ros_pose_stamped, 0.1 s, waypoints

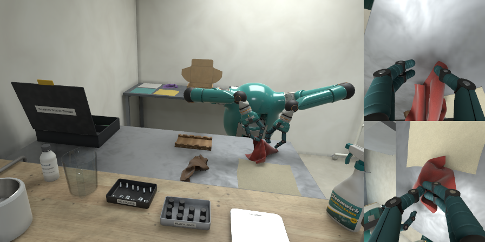R 526 -21 113, 21 50 -84, 13 -87 -48, 0, tips 0 -8 145, 12 5 147, -12 6 145. L 411 83 38, 8 -28 -96, 72 68 -14, 37, tips 0 28 146, 12 -26 146, -12 -26 147. Base. Camera 1698 -242 621, -92 -15 -36, -17 98 3
right_pose: {position: {x: 0.5256, y: -0.0214, z: 0.1129}, orientation: {x: -0.959, y: -0.036, z: -0.117, w: 0.257}}
right_gripper: {position: 0.0000}
right_thumb: {thumb_x: 0.0000, thumb_y: -0.0077, thumb_z: 0.1449}
right_index: {index_x: 0.0115, index_y: 0.0045, index_z: 0.1465}
right_middle: {middle_x: -0.0115, middle_y: 0.0065, middle_z: 0.1453}
left_pose: {position: {x: 0.4111, y: 0.0829, z: 0.0382}, orientation: {x: 0.382, y: 0.912, z: -0.117, w: 0.094}}
left_gripper: {position: 0.0374}
left_thumb: {thumb_x: 0.0000, thumb_y: 0.0280, thumb_z: 0.1459}
left_index: {index_x: 0.0115, index_y: -0.0264, index_z: 0.1464}
left_middle: {middle_x: -0.0115, middle_y: -0.0265, middle_z: 0.1466}
base: {forward: 0.0000, left: 0.0000, turn_left: 0.000}

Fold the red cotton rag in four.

right_pose: {position: {x: 0.5263, y: -0.0219, z: 0.1128}, orientation: {x: -0.958, y: -0.037, z: -0.118, w: 0.258}}
right_thumb: {thumb_x: 0.0000, thumb_y: -0.0026, thumb_z: 0.1422}
right_index: {index_x: 0.0115, index_y: -0.0009, index_z: 0.1442}
right_middle: {middle_x: -0.0115, middle_y: 0.0044, middle_z: 0.1446}
left_pose: {position: {x: 0.4318, y: 0.0850, z: 0.0409}, orientation: {x: 0.319, y: 0.945, z: -0.051, w: 0.044}}
left_gripper: {position: 0.0380}
left_thumb: {thumb_x: 0.0000, thumb_y: 0.0273, thumb_z: 0.1459}
left_index: {index_x: 0.0115, index_y: -0.0267, index_z: 0.1462}
left_middle: {middle_x: -0.0115, middle_y: -0.0269, middle_z: 0.1463}
base: {forward: 0.0000, left: 0.0002, turn_left: 0.000}
